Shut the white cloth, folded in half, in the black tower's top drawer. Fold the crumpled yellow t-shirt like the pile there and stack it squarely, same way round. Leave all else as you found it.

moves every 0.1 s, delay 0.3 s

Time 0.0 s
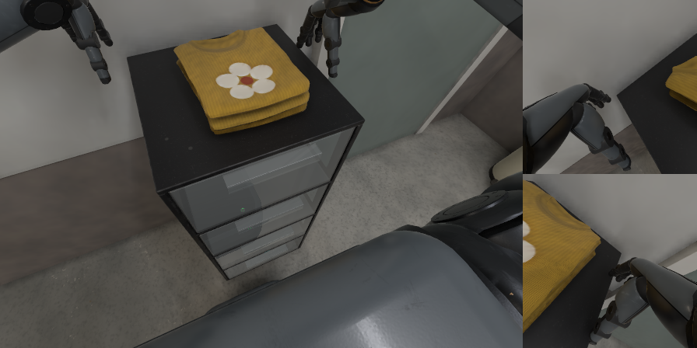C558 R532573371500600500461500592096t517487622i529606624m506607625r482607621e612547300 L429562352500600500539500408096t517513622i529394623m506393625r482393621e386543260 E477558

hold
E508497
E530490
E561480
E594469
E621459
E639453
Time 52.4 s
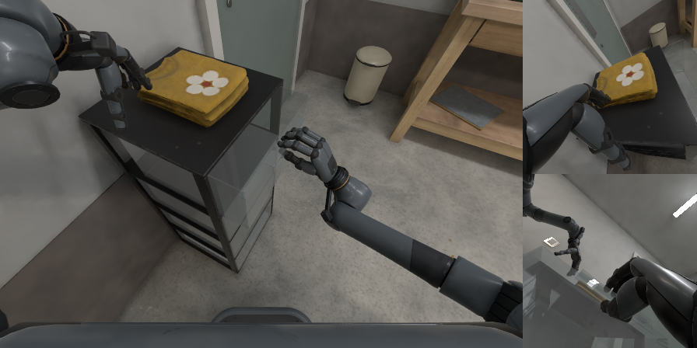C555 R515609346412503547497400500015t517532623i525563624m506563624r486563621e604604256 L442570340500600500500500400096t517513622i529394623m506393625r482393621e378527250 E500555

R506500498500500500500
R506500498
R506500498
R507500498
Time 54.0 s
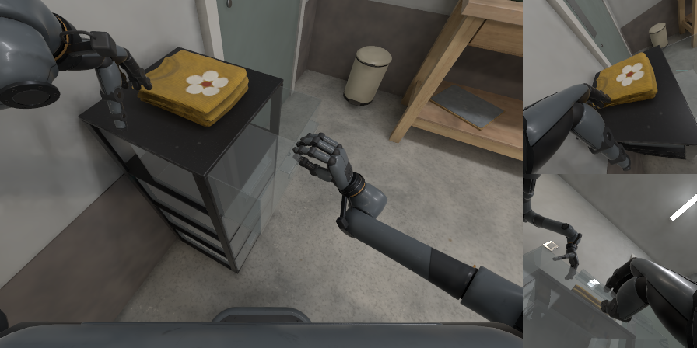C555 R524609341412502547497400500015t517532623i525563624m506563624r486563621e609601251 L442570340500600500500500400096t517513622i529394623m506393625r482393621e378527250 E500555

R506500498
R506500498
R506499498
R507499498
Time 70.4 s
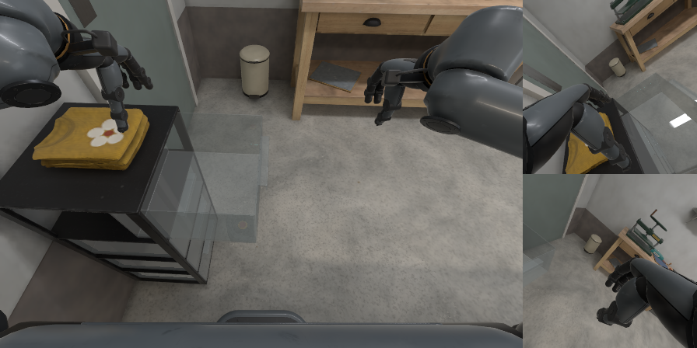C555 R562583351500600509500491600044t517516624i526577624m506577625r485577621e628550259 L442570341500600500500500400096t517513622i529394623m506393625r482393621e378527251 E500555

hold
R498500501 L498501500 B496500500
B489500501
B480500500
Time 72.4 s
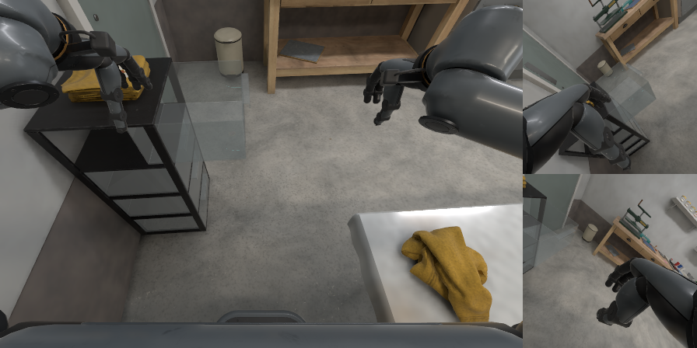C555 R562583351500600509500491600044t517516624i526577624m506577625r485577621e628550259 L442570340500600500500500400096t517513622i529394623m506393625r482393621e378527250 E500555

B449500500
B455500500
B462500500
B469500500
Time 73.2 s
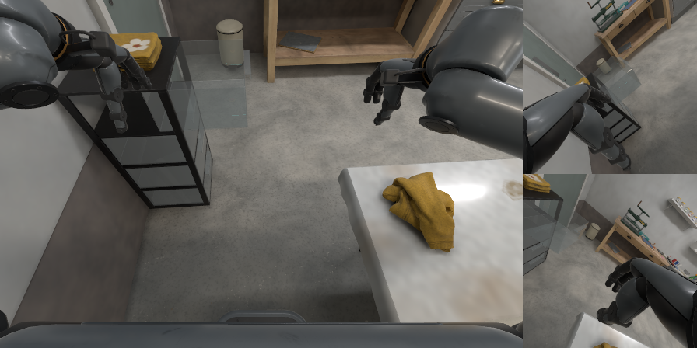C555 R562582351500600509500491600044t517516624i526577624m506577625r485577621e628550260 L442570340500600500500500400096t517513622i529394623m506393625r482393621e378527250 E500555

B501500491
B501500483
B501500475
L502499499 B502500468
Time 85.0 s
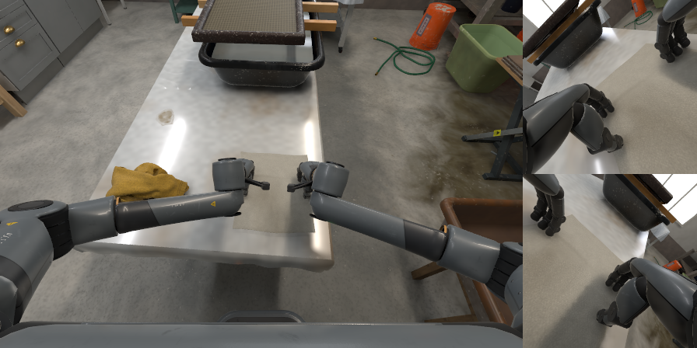C555 R536664353500600498495502600047t517515624i526578624m506578624r485579621e604597271 L489663356500600498488498401047t517485624i526422625m506422624r485421621e411593287 E500555

hold
L500506500i500499500
Ri500501500
Rt500503500i500497500m500498501r500497500 Lt500498500i500503500m500501500r500502500
Rt500505500i499495500m500495500r500495500 Lt500495500i499505500m500505500r500505500
Rt500505500r500495500 Li499506500
Rt500505500i499494500m500495500r500495500 L499505499t500495500i499506500m500505500r500505500
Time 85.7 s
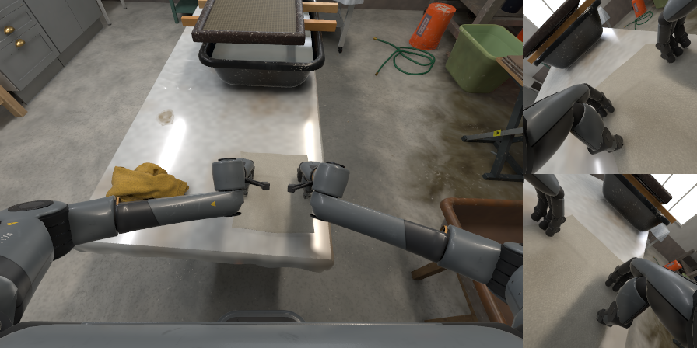C555 R536664353500600498495502600047t517515624i526578625m506578625r485578621e605597271 L489663356500600498488498401047t517485624i526422625m506421625r485422621e411593287 E500555

Rt500504500i499494500m500495500r500494500 Lt500496500i499506500m500505500r500505500
Rt500504500m500495500r500494500 Lt500496500i499506500m500505500r500505500
Rt500504500i499494500m500495500r501494500 Lt500496500i499507500m500505500r500505500
Rt500505500i499494500m500495500r501494500 Lt500496500i499507500m500505500r500505500
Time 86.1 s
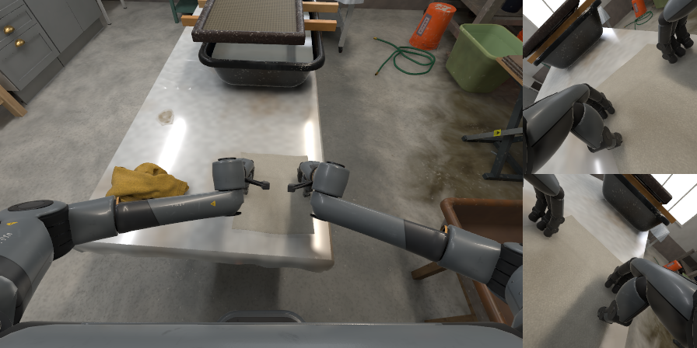C555 R536664353500600499495501600035t517521624i526573625m506572625r485572621e605596271 L489663356500600498488498401036t517479624i526428625m506427625r485428621e411593287 E500555

R501505499t500505500i499494500m500495500r501494500 Lt500496500i499507500m500505500r500505500
Rt500505500i499493500m500495500r501494500 Lt500496500i499507500m500505500r500505500
Rt500505500i499493500m500495500r501494500 Lt500496500i499507499m500505500r500505500
Rt500505500i499493500m500495500r501494500 Lt500496500i499507499m500505500r500505500
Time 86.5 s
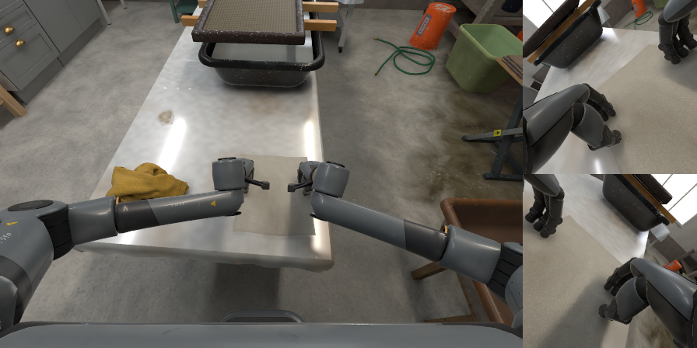C555 R536664353500600498495502600024t517526624i525567625m506566625r486564621e605596271 L489663356500600498488498401025t517475624i525434625m506433625r486434621e411593287 E500555

Rt500505500i499493500m500495500r501494500 Lt500495500i499507500m500505500r500505500
Rt500506500i499493500m500495500r501494500 Lt500495500m500505500r500505500
Rt500506500i499493499m500495500r501494499 Lt500495500i500505500m500505500r500505500
Rt500506500i499492499m500495500r501494499 Lt499495500i499507499m500505500r500505500
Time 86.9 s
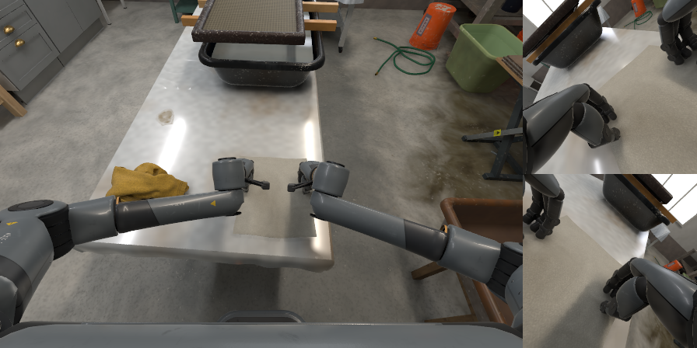C555 R536664353500600498495502600012t517531624i525560625m506560625r487557621e605596271 L489663356500600498488498401013t517470624i524442625m506439624r486440621e411593287 E500555

Rt500506500i499493499m500495500r501494500 Lt499495500i499507499m500505500r500506500
Rt500506500i499494499m500495500 Lt500495500m500505500r501506500
Rt500507499m500495500r500498500 L499505499t500494500i500503499m500505500r501506500
Rt500508499m500495500 Lt500494500m500505500
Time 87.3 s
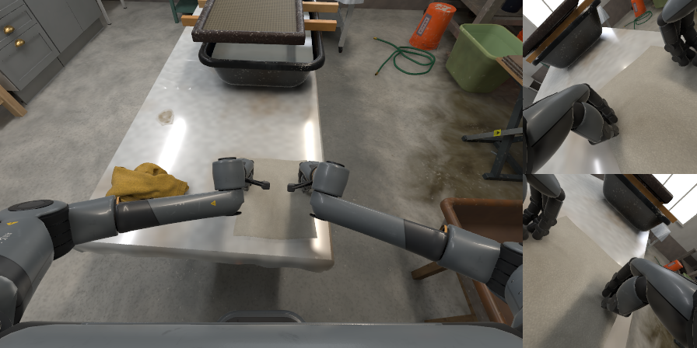C555 R536664353500600498495502600000t517537624i524552625m506554625r487550621e605596271 L489663356500600497488497401001t517464624i524449625m506445624r487446621e411593287 E500555

Rt501513495i499493497m500497498 Lt500493499m500505500
Rt503525490i499486494m500494497 L499506500t500492499
Rt505536482i498479490m500491494 Lt501486496i499506498m500503499
Rt505534483m500491495 Lt503474489i499514494m500506496
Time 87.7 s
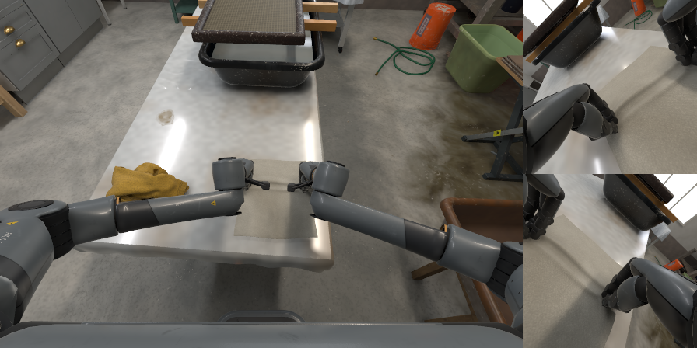C555 R536664353500600497495503600000t516540625i524550625m506549625r487548621e605596271 L489663356500600497488497401000t516461625i524450625m506451625r487452621e411593288 E500555

L499505501t505464482i498521490m500509494
Rt506531484
hold
R501505501 L499505500
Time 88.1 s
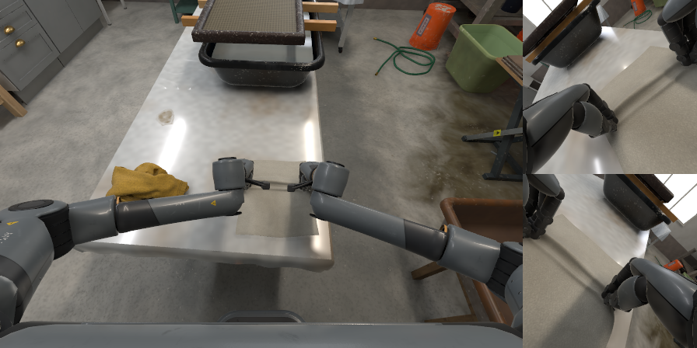C555 R536664353500600497495503600000t515544623i524549625m506549624r487548621e604596271 L489663356500600497488497401000t516457624i524450625m506452624r487452621e411593288 E500555

hold
hold
hold
L499506500
R501504500
hold
R501505501 L499505500
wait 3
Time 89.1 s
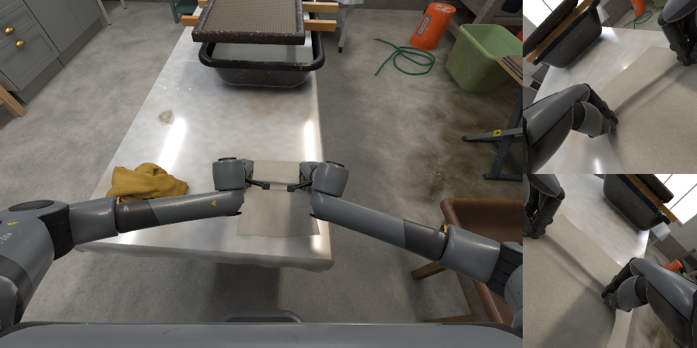C555 R536664353500600497495503600000t515544623i524549625m506549624r487548621e604596271 L489663356500600497488497401000t515456623i524451625m506452624r487452621e411593288 E500555

L499506500
R501504501
hold
L499505500
R501505500
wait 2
R501503501 L499504500
R501502501 L499502500
R501499501 L499500500
R501496500 L499497500
R501493500 L500493500
R500492500 L500491500t506469484
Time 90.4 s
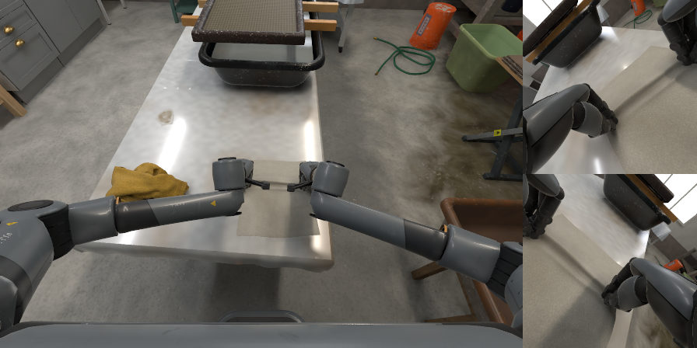C555 R536664352500600497495503600000t515544623i524549625m506549624r487548621e605596270 L489663355500600497488497401000t515456623i524450625m506451624r487452621e411593287 E500555

R499492500 L500492500
R499492500 L500493500
R500494500 L500495500t502502500i500499500m500498500r500497500
R500496500t502498500i500502500m500502500r500504500 L500497500
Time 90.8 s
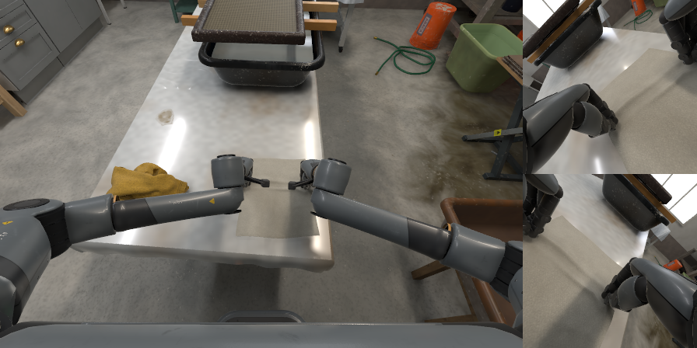C555 R536661352500600497495503600000t515544623i524549625m506550624r487548621e605595270 L489660355500600497488497401000t515456623i524450625m506451624r487452621e410592287 E500555

Lm500498500
Rm500501500 Lt502488496i499507497m500502499
Rt503517494i499490496m500496498 Lt502486496i499508497
Lt501492497i500505498m500501499
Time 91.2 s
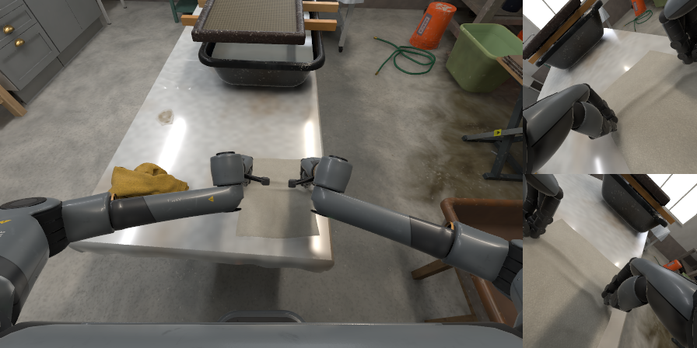C555 R536659352500600497495503600000t516542623i524552625m506551624r487550621e606595271 L489658355499600497488497401000t516459624i524448625m506450624r487449621e409591287 E500555

Rt502509497i500494498m500498499 Lt501499499i500501499m500499500
Rt501500499i500499499m500499500 Lt500501499i500501499
Rm500500501 Lt501498499m500501500
Rm500499500 Li500502499m500501500
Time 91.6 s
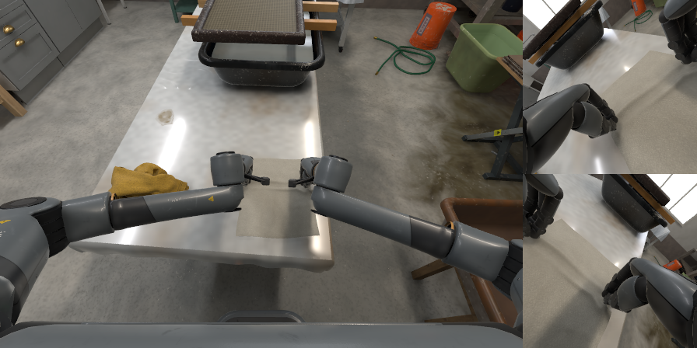C555 R536659352500600497495503600000t516544623i524552625m506551624r487552621e606595271 L489658355499600497488497401000t516457623i524448625m506449624r487449621e409591287 E500555

Rt501503499 Lr500499500
Rt500491502i501510503m500511502r499511503 L501500499t500509502i501491503m500489503r499488503
R500501499t499466503i503534503m500530504r497530505 L501500498t499534503i503467504m500466505r497467504
R501501498t498449500i504547500m500549502r495551500 L502501496t498552499i505452499m500448500r496453501
R501501497t501453497i504539498m500546498 L502501496t500547496i504460496m500459498r497462499
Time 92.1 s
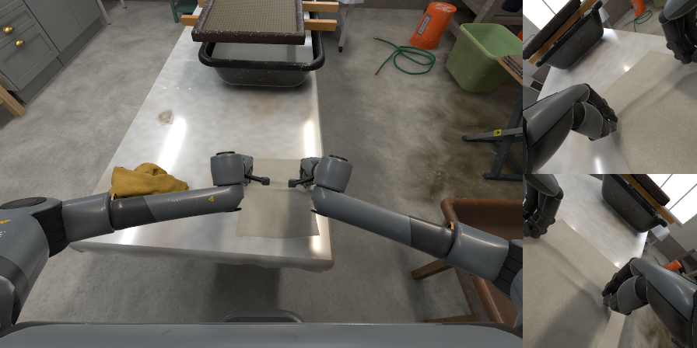C555 R536659352500600497495503600000t516542623i524553625m506551625r487552621e606595271 L489658355499600497488497401000t516458623i524447625m506449624r487448621e409591287 E500555

R501501497i503526495 L502501495501500500500i503474494
R501501497501500500500r499511497 L502501494m500489497r499487497
R501501496 L502502494501499500500t501503500i501492498
R500502496t500499500i500501500m500501499 L503502494m500496499
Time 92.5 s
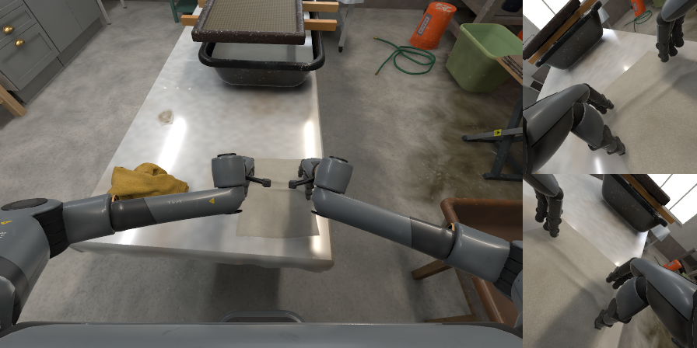C555 R536659351500600497495503600090t516493624i528599626m506600627r483600623e606595270 L490658354500600497488497401088t515507623i528404626m506400626r483402624e409592287 E500555

R500502496 L503502494
R501502496501501500500 L502501494501500499500
R501501497 L502501494
R500501497 L502501494
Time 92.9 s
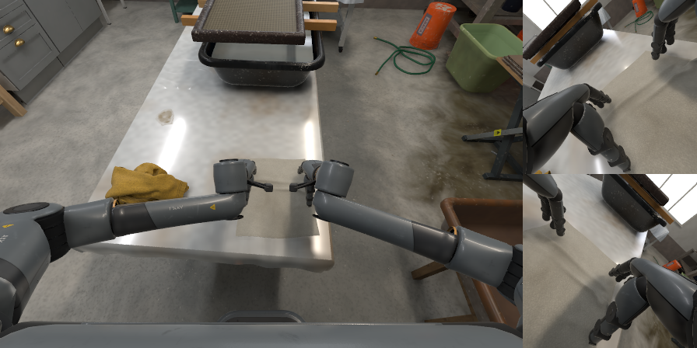C555 R537660350500600498495502600096t517486622i529606623m506607625r482607621e607595268 L491659351500600498489498401096t516514622i529395624m506393624r482393622e410593286 E500555

R501501497 L503501495
R501502497501500500500 L502502496501499500500
R501501498 L502501497
R500501498 L501500497
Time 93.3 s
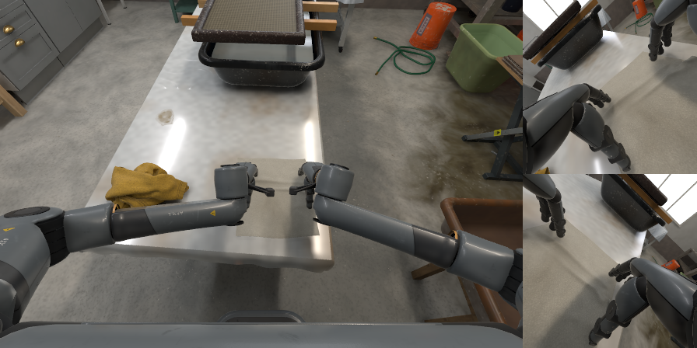C555 R537660348500600499496501600096t517487622i529606624m506607624r482607621e607596267 L492660349500600499489499401096t517513622i529394623m506393624r482393622e409594284 E500555

hold
hold
hold
hold
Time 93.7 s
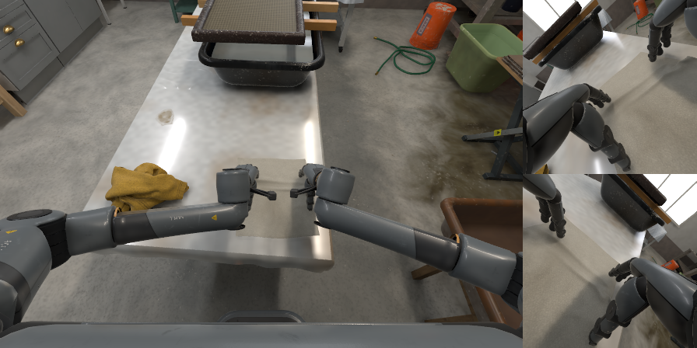C555 R537661348500600500496500600096t517487622i529606624m506607624r482607621e607596266 L493660348500600500490500400096t517513622i529394623m506393624r482393622e410595284 E500555

L500500500
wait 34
L500501500
R499501500 L500502501
R499503500 L499503502
R498504500 L498503503e500497503
R498504499 L498504503
R498504499 L499504503
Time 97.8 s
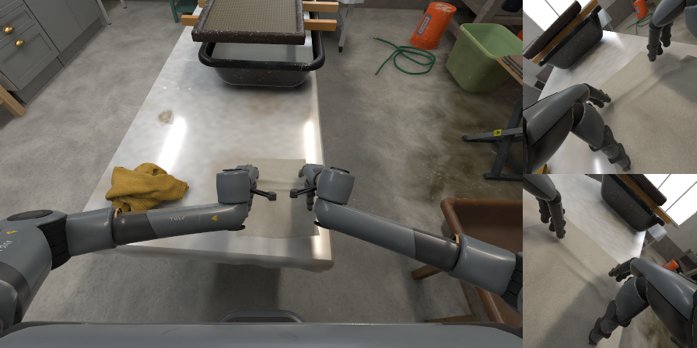C555 R537661348500600500496500600096t517487622i529606624m506607624r482607621e607596266 L492661348500600500490500400096t517513622i529394623m506393624r482393622e410595284 E500555

R499503500 L499503502
R499502500 L499502501
hold
hold
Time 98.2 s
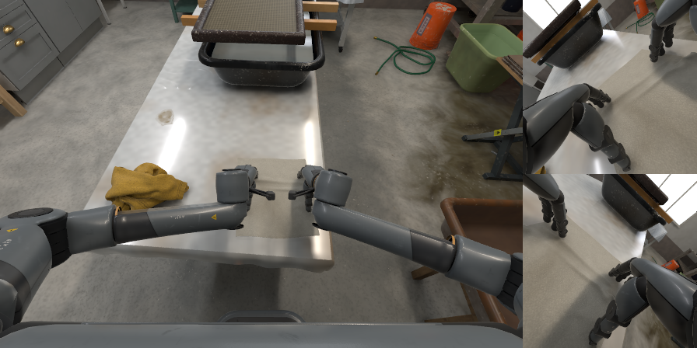C555 R536663347500600500496500600096t517487622i529606624m506607624r482607621e606597266 L492662349501600500490500400096t517513622i529394623m506393624r482393622e410595284 E500555

hold
R500501500
R500502500 L500502500
R500504500 L500504500
R500504500 L500505500
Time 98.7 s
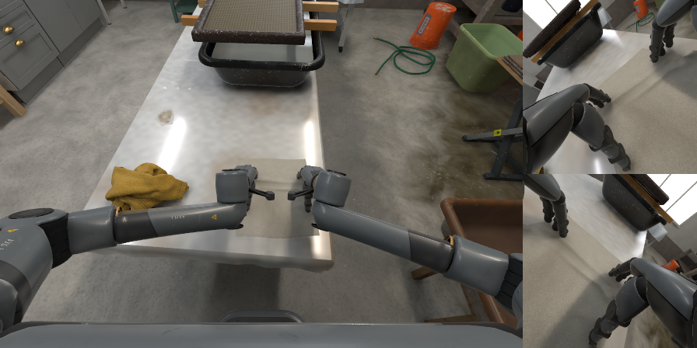C555 R536664348500600500496500600096t517487622i529606624m506607624r482607621e606597266 L492663349500600500490500400096t517513622i529394623m506393624r482393622e410595284 E500555

R500505499 L500505500
L500505500
Rm500499501 Lm500501501
hold
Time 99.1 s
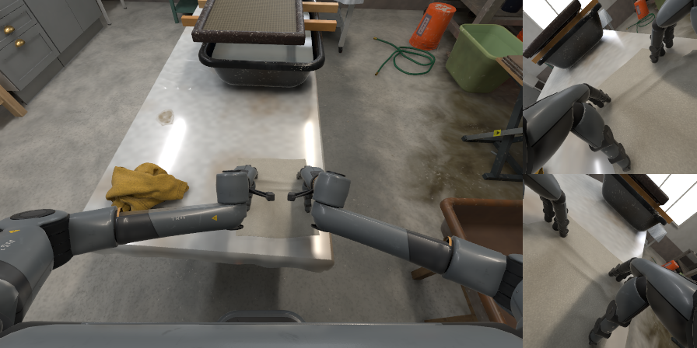C555 R536664348500600501496499600096t517487622i529606624m506608624r482607621e606598266 L492663350501600501490501400096t517513622i529394623m506392624r482393622e410595285 E500555

Rt500501500m500498501
hold
hold
Rt500511502i499492501m500494501r500495500 Lt500492502i499508502m500506501r500504500
Rt500516502i499486501m500489500r501489500 Lt500487502i499514501m500511500r501510500
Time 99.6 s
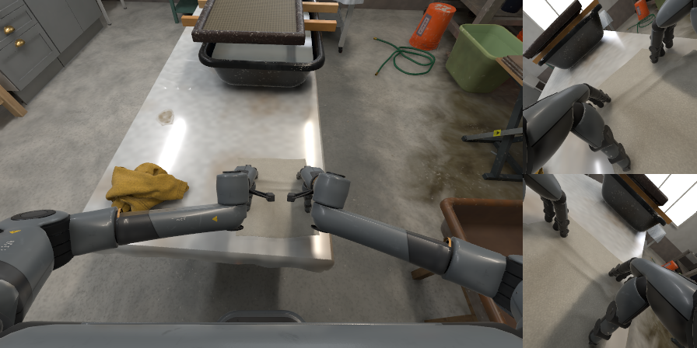C555 R536664348500600501496499600096t517487622i529606624m506608624r482607621e606598266 L492663350500600502490502401096t517513622i529394623m506392624r482393622e410595284 E500555

Rt500518502i499486501m500487501r501488500 L500505500t500486502i499515501m500513501r501511499
R501505500t500515501i499488500m500487500r501488500 Li499511500m500513501r501510499
Rt500514500i499488500m500487500r501488500 L499506499i499510500m500514501r501511500
Rt501507500m500487500r501488500 Li499509500m500513501r501512500
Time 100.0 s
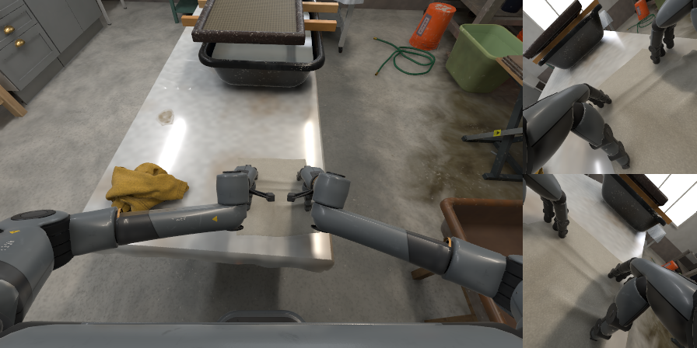C555 R536664348500600501496499600087t516496623i528595625m506603624r483600621e606598266 L492663350501600502490502401090t516507623i528405625m506397624r483400622e411595284 E500555

R501505500t501509500i500496500m500487501r500495500 L499506500t501507499i500504500m500512500r501511500
Rt501509500m500500501r500495500 Lt501507499i500500499m500507500r500505500
Rt501521498i499492499m500499500r500497500 Lt501490501i500505500m500502500r500503500
R501505499t502532495i499485498m500496499r500496500 L499505499t501472500i499512499m500503500
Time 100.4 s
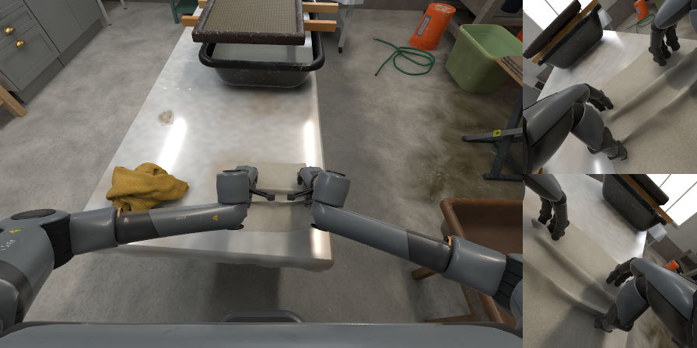C555 R536664348500600500496500600063t516506623i527583625m506588624r484585621e606598267 L492663350501600501490501401070t516500624i527417625m506410624r484414621e411595285 E500555

Rt503533493i499482497m500492499r500496500 Lt502460498i499518498m500506500
R501504500t502520495i499487498m500491499r501493500 Lt502466496i499516497m500508499r500502500
Rt500503500i500494500m500492500r501491500 Lt503471494i499515497m500511499r501507500
R500504500t499493504i500500501m500495501r501490500 L499505501t502482494i499514497m500515498r501512500
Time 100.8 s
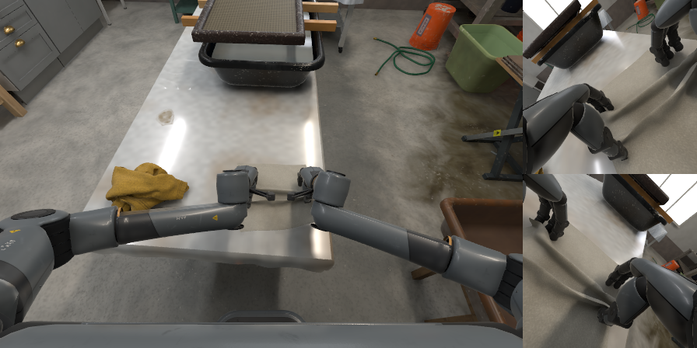C555 R536664348500600500496500600032t517530621i526572624m506584624r484581621e606598267 L492663350501600500490500401057t516493625i526424624m506415624r484418621e411595285 E500555

Rt499490504i500502501 L499503500t500497499i499508500m500512500r501516500
Rt499492503i500503501r500495500 L499503499t499507502i500502502m500508501r501515500
R501505499t499494502m500499501r500496500 L499503500t499510503r501511500
R501505499t499495502i500502501 L500504500t499508502m500502501r501508500
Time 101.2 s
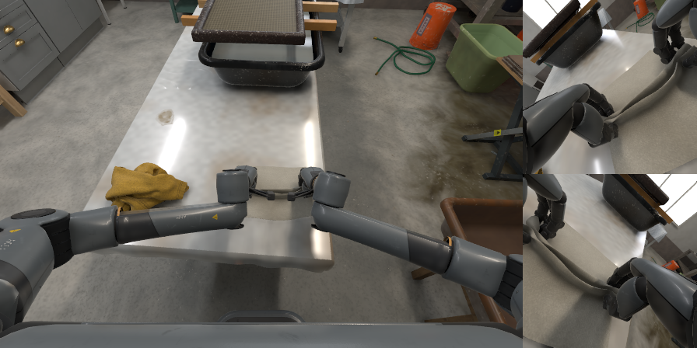C555 R536664348500600501496499600015t518538620i525563623m506575623r485571621e606598266 L492663350501600500490500400007t519460619i524443621m506429622r485427621e411595284 E500555

Rt499495502i500502501m500500501 L499505500t499506501m500502501r501506500
Rt499494502 Lt499505501i500499501
Rm500500501r500499500 L499506499t499505501
Lt499505502m500500501
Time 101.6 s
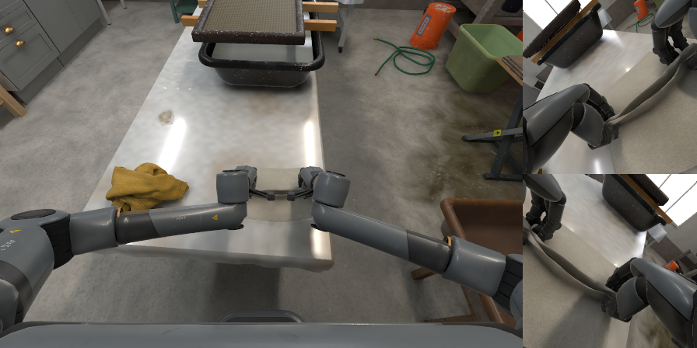C555 R536664348500600501495499600019t518534622i525566624m506574624r486566621e606598266 L492663350501600501490501401012t518468621i524444623m506435623r486441621e411595285 E500555

R501505499 L499505499r500501500
Rr500499500 Li500499501m500500501
Lm500501501r500501500
Lr500502500
Lt500503501i500500501
hold
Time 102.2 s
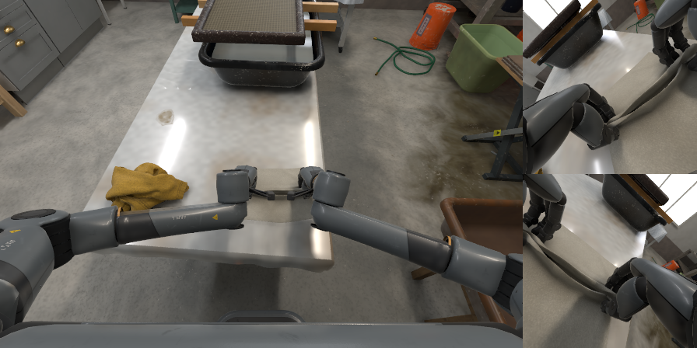C555 R536664348500600501496499600021t517532623i525566624m506574624r486565621e606598267 L492663350501600501490501401014t517471623i524444624m506437624r487445621e411595285 E500555

Lm500501501r500501500
Lr500501500
Lt500501500i500501500m500502500r500502500
R501505498t500501500i500498500m500498500 Lt500496499i500503499m500503499
R501504498t501511496i499492498m500495499 L499505499t501485496i499509497m500505498
Rt502522492i499486496m500492498 Lt503475491i499514494m500508497
Rt503525489i499485495m500491498r500499500 Lt503473489i499514493m500508497
R501503500t502518492i499489496m500493499r500498500 L499503500t503476490i499514494m500507498r500501500
